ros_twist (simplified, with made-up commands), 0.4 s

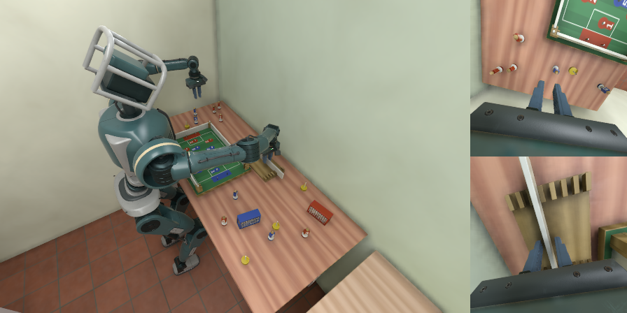R 598 -165 37, 0 0 -100, -100 0 0, 25. L 459 394 204, 0 -1 -100, -100 -6 0, 19. Base. Camera -17 -766 925, 39 58 -72, 84 -54 1

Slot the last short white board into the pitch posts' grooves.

right_twist: {linear: {x: 0.000, y: -0.001, z: -0.001}, angular: {x: 0.00, y: 0.00, z: 0.00}}
right_gripper: {position: 0.000}
left_twist: {linear: {x: 0.000, y: 0.000, z: 0.000}, angular: {x: 0.00, y: 0.00, z: 0.00}}
left_gripper: {position: 0.019}
cmd_vel: {linear: {x: 0.000, y: 0.000}, angular: {z: 0.000}}
